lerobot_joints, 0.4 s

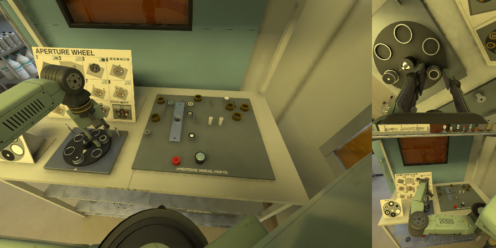R joints -65 103 85 108 76 91 116, 691 75 850, 1 0 -100, 35 -94 0, 40. Torso joints 580. Base. Camera 225 -38 1309, 59 -32 -74, -48 -88 0
{"j1.pos": -64.6, "j2.pos": 103.1, "j3.pos": 84.9, "j4.pos": 108.2, "j5.pos": 76.3, "j6.pos": 90.5, "j7.pos": 115.5, "grip.pos": 33, "t1.pos": 580.4, "forward.pos": 0.0, "left.pos": 0.0, "turn_left.pos": 0.0}

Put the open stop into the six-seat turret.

{"j1.pos": -64.1, "j2.pos": 105.7, "j3.pos": 81.5, "j4.pos": 106.5, "j5.pos": 72.9, "j6.pos": 93.3, "j7.pos": 115.7, "grip.pos": 33, "t1.pos": 580.4, "forward.pos": 0.1, "left.pos": 0.0, "turn_left.pos": 0.0}
